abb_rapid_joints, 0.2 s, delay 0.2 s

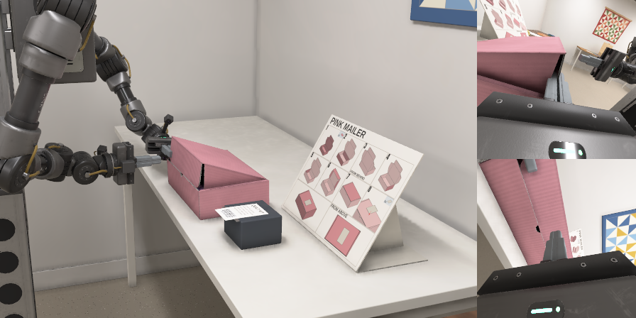R joints -27 3 -57 100 46 19 -99, 302 -12 915, 99 15 -3, 3 0 100, 0. L joints 41 43 -108 81 23 50 -126, 381 129 888, 3 -100 0, -99 -3 12, 2. Torso joints 870. Base. Camera -32 -1623 1412, 33 90 -29, 94 -34 1
T_ROB_R: MoveAbsJ [-27.0,3.1,-57.1,99.7,46.0,18.7,-98.6], vmax, fine, tool0;
T_ROB_R: g_MoveTo 0.0;
T_ROB_L: MoveAbsJ [40.6,42.7,-108.3,80.8,23.5,50.1,-126.2], vmax, fine, tool0;
T_ROB_L: g_MoveTo 1.9;
Set_torso [869.7];
Set_base [0.0,0.0,0.0];

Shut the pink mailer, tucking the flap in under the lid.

T_ROB_L: MoveAbsJ [40.5,42.4,-108.5,80.1,23.9,50.2,-127.5], vmax, fine, tool0;
T_ROB_L: g_MoveTo 2.9;
